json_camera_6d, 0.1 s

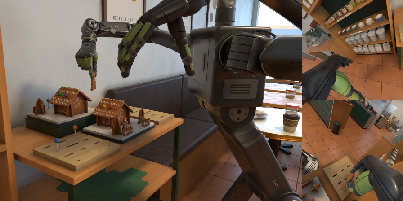R -242 -108 1085, 10 97 22, -8 23 -97, 14, tips 15 26 124, 15 65 125, 7 45 62, -10 43 56, -22 42 51. L 13 -56 466, -2 97 22, 99 -1 13, 96, tips 15 12 123, 21 -106 124, 4 -106 125, -13 -107 122, -28 -104 102. Base. Camera 1236, 2 -97 -22
{"right": {"position": [-0.242, -0.108, 1.085], "rotation": [0.991, -0.084, -0.102, -0.081, 0.226, -0.971], "gripper": 0.014, "thumb": [0.015, 0.026, 0.124], "index": [0.015, 0.065, 0.125], "middle": [0.007, 0.045, 0.062], "ring": [-0.010, 0.043, 0.056], "little": [-0.022, 0.042, 0.051]}, "left": {"position": [0.013, -0.056, 0.466], "rotation": [-0.133, -0.224, 0.965, 0.991, -0.007, 0.135], "gripper": 0.096, "thumb": [0.015, 0.012, 0.123], "index": [0.021, -0.106, 0.124], "middle": [0.004, -0.106, 0.125], "ring": [-0.013, -0.107, 0.122], "little": [-0.028, -0.104, 0.102]}, "base": [0.000, 0.000, 0.000]}

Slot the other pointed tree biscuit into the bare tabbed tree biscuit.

{"right": {"position": [-0.190, -0.107, 1.122], "rotation": [0.976, -0.152, 0.156, 0.188, 0.225, -0.956], "gripper": 0.000, "thumb": [0.015, 0.033, 0.122], "index": [0.016, 0.058, 0.123], "middle": [0.007, 0.045, 0.062], "ring": [-0.010, 0.043, 0.056], "little": [-0.021, 0.042, 0.051]}, "left": {"position": [0.012, -0.056, 0.466], "rotation": [-0.133, -0.223, 0.966, 0.991, -0.008, 0.135], "gripper": 0.096, "thumb": [0.015, 0.012, 0.123], "index": [0.021, -0.106, 0.124], "middle": [0.004, -0.106, 0.125], "ring": [-0.013, -0.107, 0.122], "little": [-0.028, -0.104, 0.102]}, "base": [0.000, 0.000, 0.000]}
